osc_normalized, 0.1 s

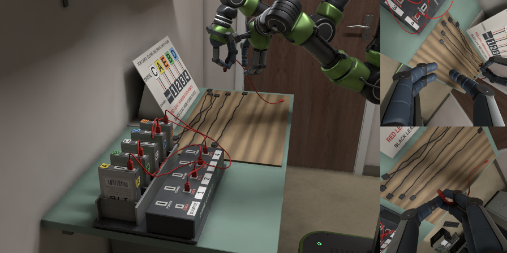R 564 27 266, -13 -27 -95, -63 -72 29, 0, tips 0 -8 143, 12 7 147, -12 -3 143. L 469 222 321, 27 -29 -92, 53 -76 39, 22, tips 0 19 144, 12 -20 145, -12 -20 145. Base. Camera 330 1424 690, 23 -87 -43, -97 -25 -2

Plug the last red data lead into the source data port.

[0.000, 0.000, 0.000, 0.000, 0.000, 0.000, 1.00, 0.000, 0.000, 0.000, 0.000, 0.000, 0.000, 0.000, 0.000, 0.000, 0.000, 0.001, 0.002, 0.004, -0.003, 0.001, 0.49, 0.000, 0.000, 0.000, 0.000, 0.000, 0.000, 0.000, 0.000, 0.000, 0.000, 0.000, 0.000]
